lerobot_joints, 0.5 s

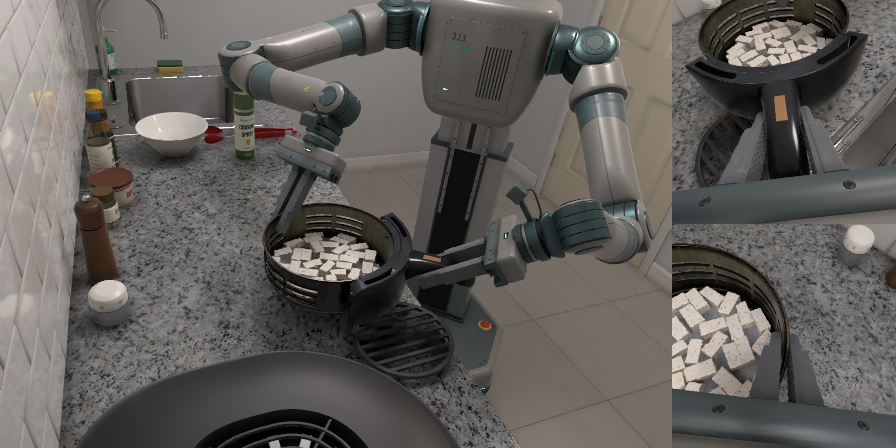R joints 76 40 -81 112 40 -89 -98, 722 -213 1027, 64 -13 -76, -21 -98 -1, 8. L joints 48 23 -26 83 -97 86 -48, 710 83 1024, 10 -79 -60, -99 -13 1, 38. Torso joints 770. Camera 1441 198 1588, -77 -31 -55, -42 90 7
{"right_j1.pos": 76.2, "right_j2.pos": 39.5, "right_j3.pos": -80.7, "right_j4.pos": 112.0, "right_j5.pos": 39.9, "right_j6.pos": -88.6, "right_j7.pos": -97.7, "right_grip.pos": 7, "left_j1.pos": 48.5, "left_j2.pos": 22.9, "left_j3.pos": -26.0, "left_j4.pos": 83.2, "left_j5.pos": -96.9, "left_j6.pos": 85.9, "left_j7.pos": -48.3, "left_grip.pos": 30, "t1.pos": 770.1}

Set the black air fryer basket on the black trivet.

{"right_j1.pos": 77.3, "right_j2.pos": 22.6, "right_j3.pos": -82.4, "right_j4.pos": 97.9, "right_j5.pos": 37.4, "right_j6.pos": -90.1, "right_j7.pos": -96.3, "right_grip.pos": 0, "left_j1.pos": 53.5, "left_j2.pos": 28.0, "left_j3.pos": -23.3, "left_j4.pos": 65.8, "left_j5.pos": -91.1, "left_j6.pos": 90.7, "left_j7.pos": -64.6, "left_grip.pos": 22, "t1.pos": 769.8}
